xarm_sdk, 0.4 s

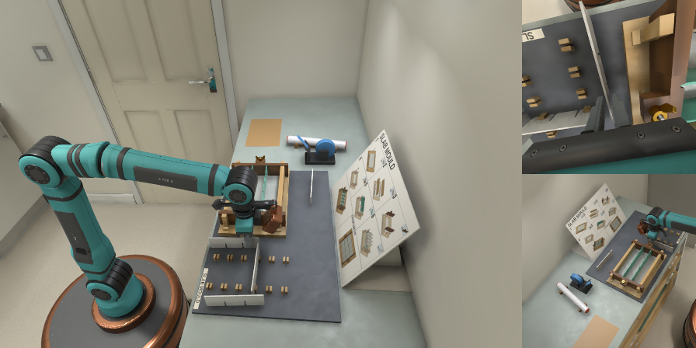R 626 -198 51, 0 0 -100, 24 97 0, 15. Camera 593 -861 845, 10 77 -63, 98 -19 -7
arm.set_servo_cartesian([626.0, -198.3, 50.9, 179.9, 0.0, 165.8])
arm.set_gripper_position(115)

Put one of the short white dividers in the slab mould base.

arm.set_servo_cartesian([625.9, -198.9, 51.5, 179.9, 0.0, 165.8])
arm.set_gripper_position(0)
